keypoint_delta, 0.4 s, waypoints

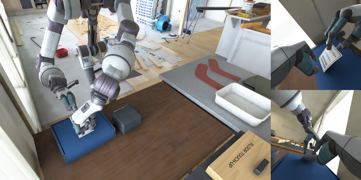R -275 592 563, 53 58 -62, 17 -79 -59, 6, tips 22 39 153, 24 76 155, 9 54 93. L -210 617 484, 0 100 1, 79 -1 61, 11, tips 22 -35 153, 23 -80 155, 8 -54 93. Base. Camera 736, 2 61 79, 100 -3 0

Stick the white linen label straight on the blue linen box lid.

R502498498488521518493518508t499500500i500500500m500500500 L500500500504500502497500497t500501500i500500500m500500500 B500500500
